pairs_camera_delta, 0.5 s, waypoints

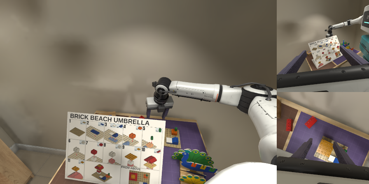R 101 152 712, -3 69 73, 99 -6 9, 81. L -402 209 123, 59 -28 75, 80 28 -53, 128. Base. Head -37 32. Camera 620, 0 -85 -53

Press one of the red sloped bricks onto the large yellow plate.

R: position x=-49 y=-17 z=+48 rotation rx=+4.4 ry=-27.4 rz=-15.2 | L: position x=+0 y=+0 z=+0 rotation rx=+0.0 ry=-0.1 rz=+0.0 | base forward=+0 left=+0 turn_left=+0.0
